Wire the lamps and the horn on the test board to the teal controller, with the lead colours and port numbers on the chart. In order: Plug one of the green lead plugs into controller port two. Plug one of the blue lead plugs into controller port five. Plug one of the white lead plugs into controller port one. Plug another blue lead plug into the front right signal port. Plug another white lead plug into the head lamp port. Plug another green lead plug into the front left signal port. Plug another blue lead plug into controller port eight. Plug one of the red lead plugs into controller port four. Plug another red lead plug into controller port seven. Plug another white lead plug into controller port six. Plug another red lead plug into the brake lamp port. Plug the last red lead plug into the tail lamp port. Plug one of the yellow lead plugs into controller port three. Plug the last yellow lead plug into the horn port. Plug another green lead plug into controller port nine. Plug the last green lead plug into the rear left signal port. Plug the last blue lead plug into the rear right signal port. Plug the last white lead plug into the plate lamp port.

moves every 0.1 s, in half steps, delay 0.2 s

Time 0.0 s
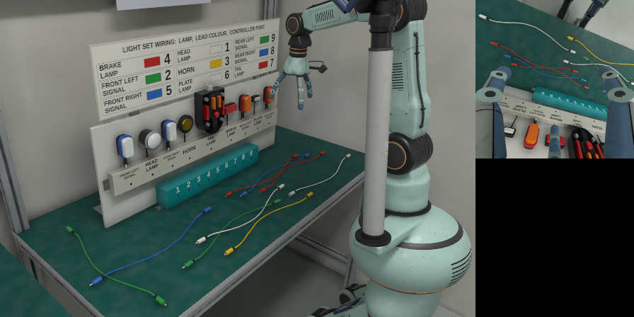C526 R548609595500600500421500439142t500418647i571541647m429541647e602527529

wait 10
B500502501
B499506504
B499511509
B498517513
B497523517
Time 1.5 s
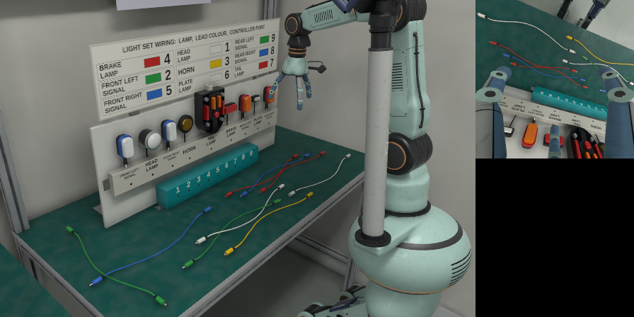C526 R546609593500600500422500438142t500418647i571541647m429541647e601527528

B497527520
B497530523
B496533525
B495535526
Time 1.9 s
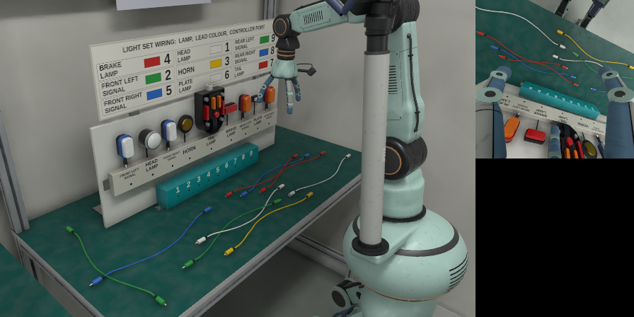C526 R535609582500600500425500434142t500418647i571541647m429541647e594527521

B495536526
B496534526
B496532525
B496530523
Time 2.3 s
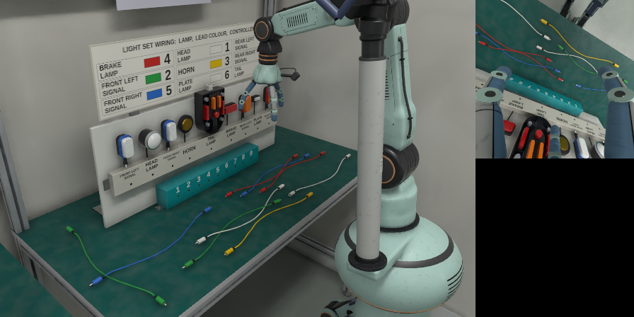C526 R519609564500600501431500428142t500418647i571541647m429541647e583527508

B497528521
B498524518
B498518514
B498513510
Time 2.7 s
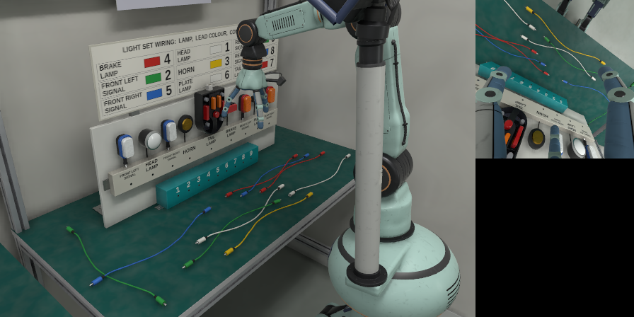C526 R506609548500600501436500423142t500418647i571541647m429541647e574527496

B499507505
hold
hold
hold
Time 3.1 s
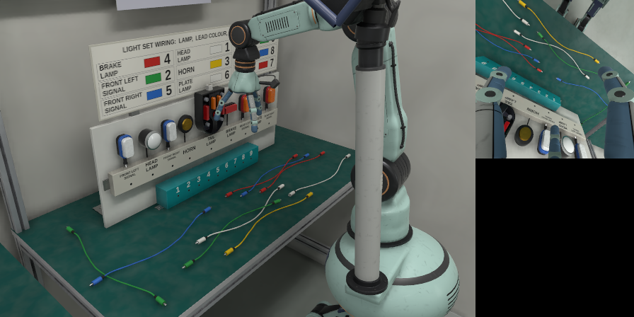C526 R502609542500600501438500422142t500418647i571541647m429541647e570527491

hold
hold
hold
hold
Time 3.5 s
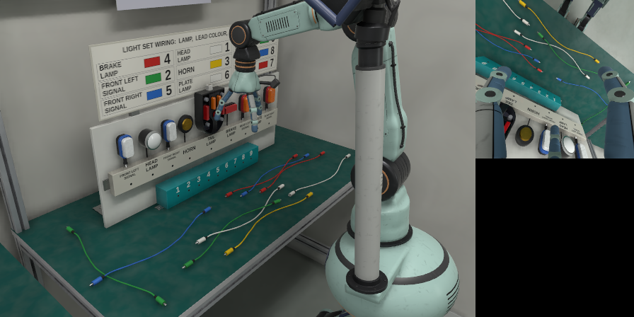C526 R502609542500600500438500422142t500418647i571541647m429541647e570527491

E495497
E476487
E453475
E440468
E449473
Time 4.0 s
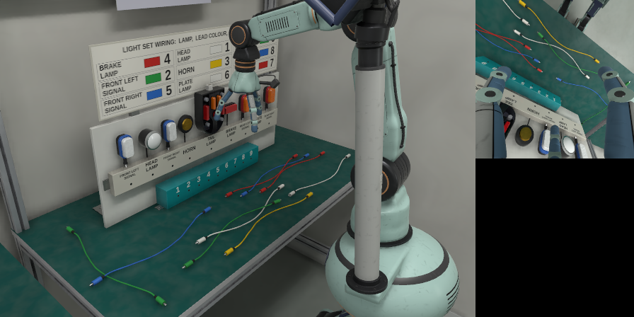C526 R502609542500600500438500422142t500418647i571541647m429541647e570527491

hold
hold
hold
hold
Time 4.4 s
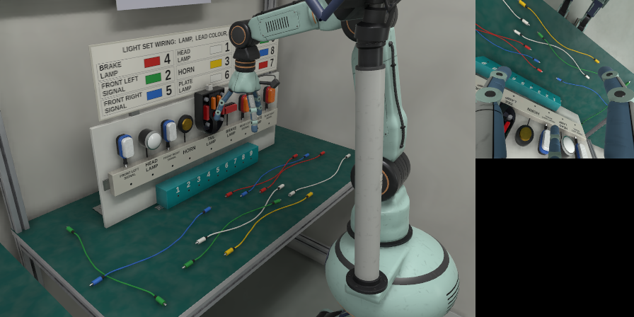C526 R502609542500600500438500422142t500418647i571541647m429541647e570527491

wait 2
Rt500501500i499500500m501500500
R502506501498500499500t500512500i490494500m510494500
R503514503500502497500
R505524504502504494500t500511499i491495499m509495499
R507530504504506493500t500507499i491495499m509495499
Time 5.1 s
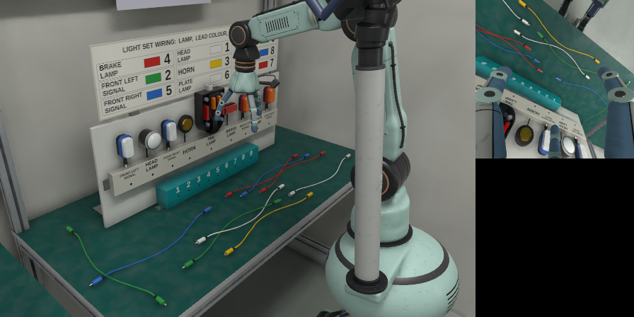C526 R503609542500600500438500422141t500421647i568539647m432539647e570528491

R512540505506508489500t500506500i490495500m510495500
R515548504509510486500t500505500i490494500m510494500
R515558504511510486500t500506500i489494500m511494500
R517564504514512486500t500507500i490494500m510494500
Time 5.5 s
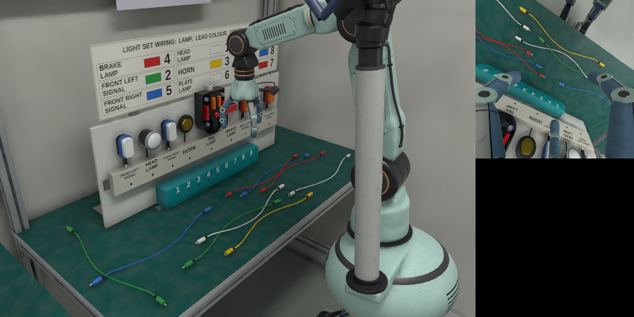C526 R504616543506600503434506425113t500434646i555532646m445532646e568528492

R519568505517512486500t500508500i490494500m510494500
R521570507520510485500t500508500i490494497m510494497
R521570507519508487500t500508500i490494493m510494493
R521570507517508488500t500509500i490494490m510494490
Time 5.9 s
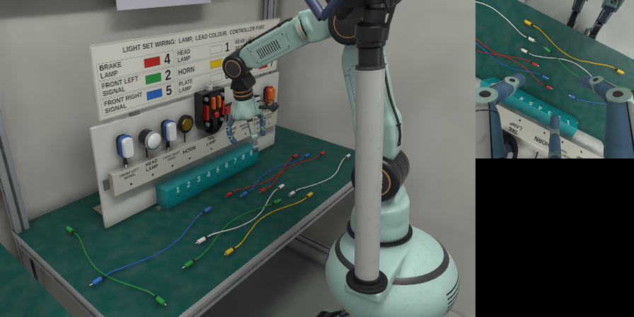C526 R509630545518598512430521432089t500442647i543525647m457525647e563530495

R521570507516506490500t500509500i489494489m511494489
R521572507515506492500t500512494i490494492m510494492
R521574507514506493500t500512490i491494495m509495495
R519574508512504495500t500512487i492495498m508495498
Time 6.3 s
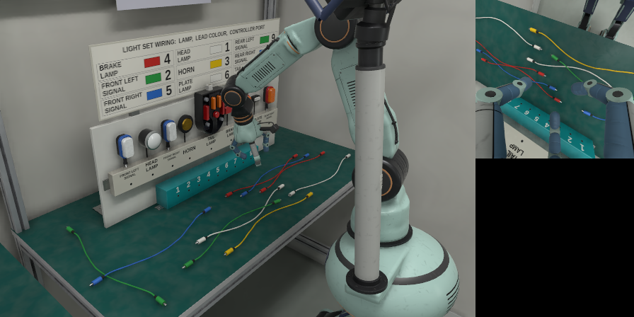C526 R513645547528593523429536440062t500453647i530517637m470517637e555533498

R519572508509504495500t500512491i495497500m505497500
R522570508508504494500t500509495i496498500m504498500
R519568508507504495500t500507498
R518562507504504495500t500505500i498499500m502499500
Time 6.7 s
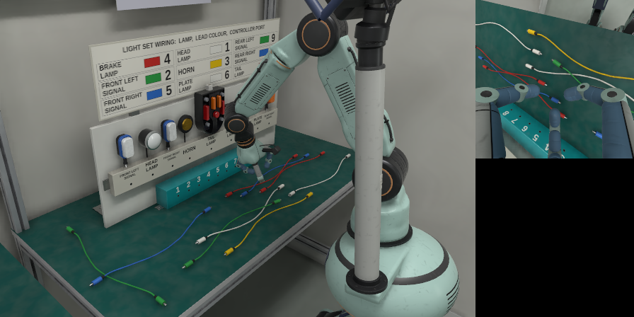C526 R518662548534589530428545447036t500468634i520511632m480512632e546539503

R515552507501502496500t500504500
R512546507501502496500
R509538505499502494500t500504499i497498498m503498498
R507530504497502495500t500503500i499500500m500499500
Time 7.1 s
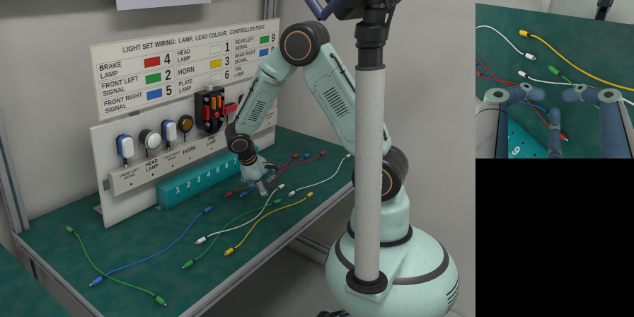C526 R522675550538587532429549450028t500476633i518510633m482511633e537546508

R506522502t500502499i497498498m503498498
R503514503498502499500t500501501i501501501m499501501
hold
hold
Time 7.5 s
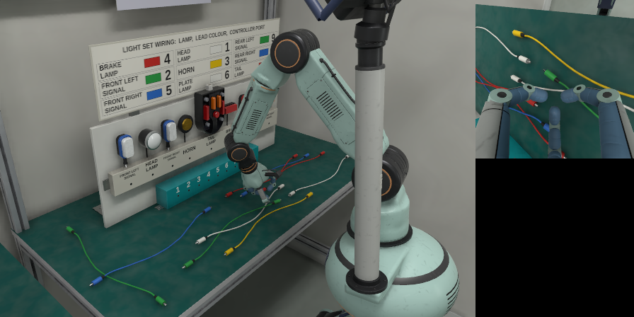C526 R524682551542586530430551450023t500479632i516509632m483509632e533551512

R500500500
hold
R502502501
R513504503500498500500
R526510506
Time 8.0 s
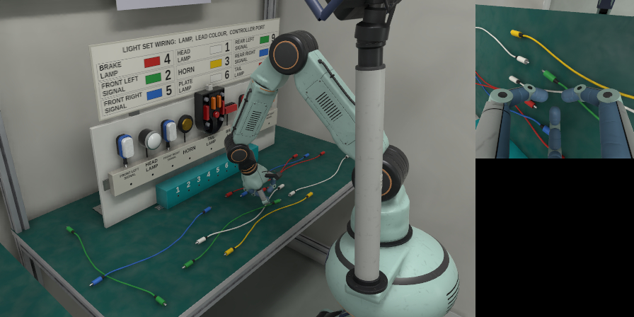C526 R524683551542586529430551451024t500480633i517510633m483510633e532552513

R534518510501498498500
R534526510
R523530506
R516530503t500505500i496497500m504497500
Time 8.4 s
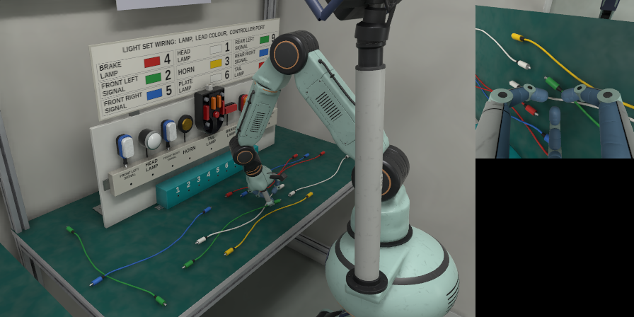C526 R529686553542586530431552450024t500480633i517510633m483510633e533553514

R506522502
R502514501t500505500i496497500m504497500
Rt500505500i499500500m505498500
Rt500499500m505499500
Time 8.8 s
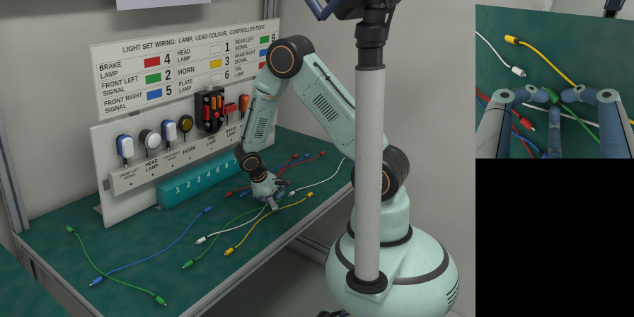C526 R532691553542585530431552450020t500483633i517509633m484508633e531556517

Rm506499500
R503512503m505498500
Rm505498500
Rm506498499
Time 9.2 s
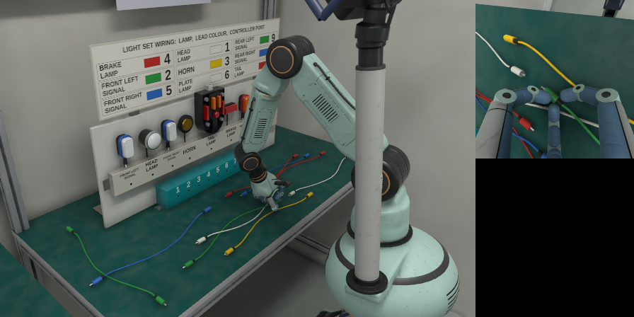C526 R532691553542586530431552450016t500484632i517508633m487506633e531556517

Ri499501500m502501499
Rt500503499i495499498m505499497
R505504504m506498496
R505494504i494499498
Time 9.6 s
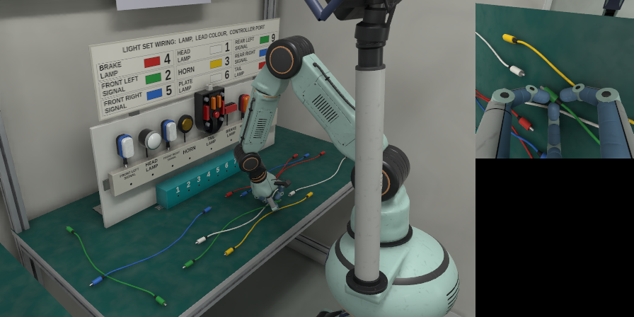C526 R532692553542586530431552450016t500483632i517508632m489505633e531556517

R503476503t500502499
R502460501t500502499i495498498m503499498
R500468500t500503499i495497497m504499498
R500488500t500503499
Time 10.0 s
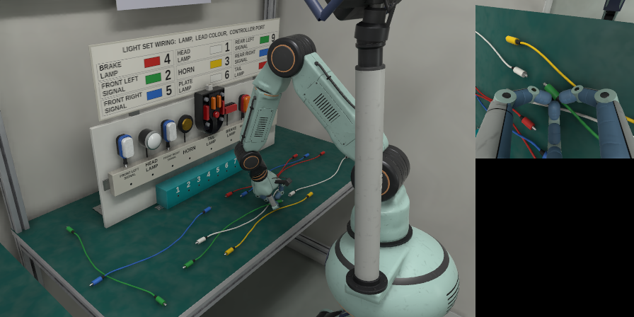C526 R533689554542586530431552450008t500486631i514508631m493503630e533555517

Rt500503502i499499502m501500503
Ri499500503
Rt500503502i499499503
Rt500505500i497498501m501499501
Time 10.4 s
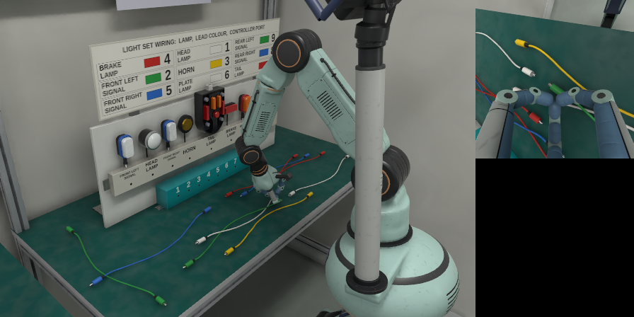C526 R533685554542585531431552450002t500489631i510506630m496502630e535552515

Rt500491500i507504500m487507500
Rt500489499i508505499
Ri508505500m488506500
hold
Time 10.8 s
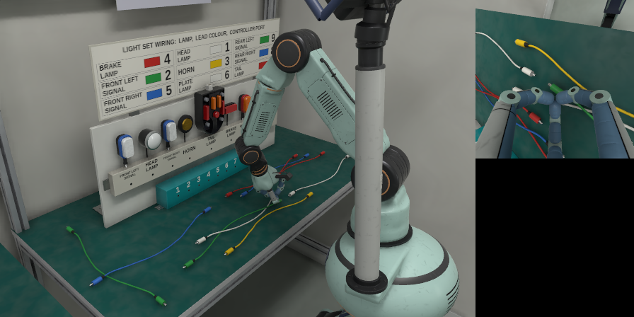C526 R533685554542585531431552450008t500487633i512506633m491505632e535552515

hold
hold
hold
R496500499
R491498498
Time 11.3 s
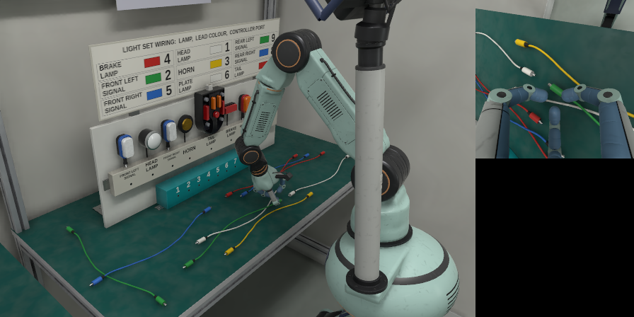C526 R533685554542585531431552450025t500479632i518510633m482510633e535552515

R485498496
R481498495
R474498494
R471498491
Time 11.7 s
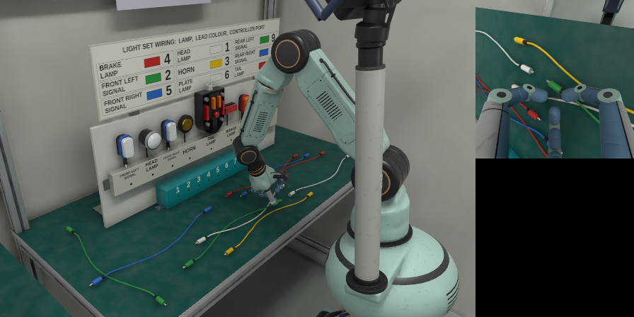C526 R530685553542585531431552450025t500479632i518510633m482510633e534552514

R471498491499500502500
R478498492
R490500497
R497500500
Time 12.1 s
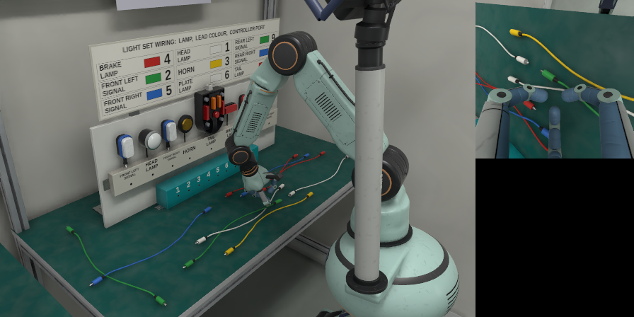C526 R524684551542586530431552450025t500479632i518510633m482510633e532553513

hold
hold
R517506501500496500500
R536510504500492500500
R545516506500490500500
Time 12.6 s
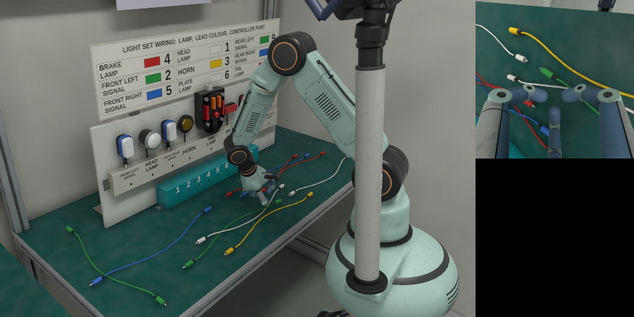C526 R524684551542586530431551450025t500479632i518510633m482510633e532553513

R545522506502490501500
R533526504502492501500
R520526504500496500500t500505500i495497500m505498500
R509520502
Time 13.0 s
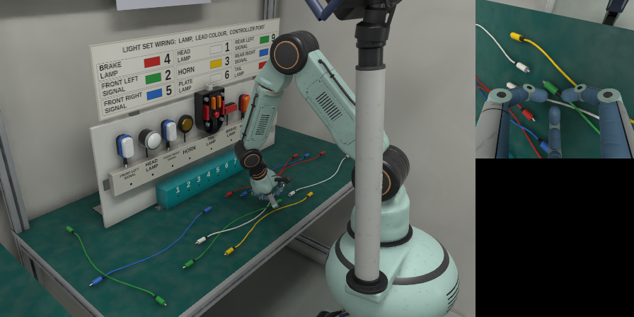C526 R532688552539586533434551445025t500479632i518510633m482510633e533553515

R502512501t500505500m505498500
R499510504t500504501i500501500m500501500
R499510507t500500499i497500498m503500498
R498510509t500502499i494498497m506498497
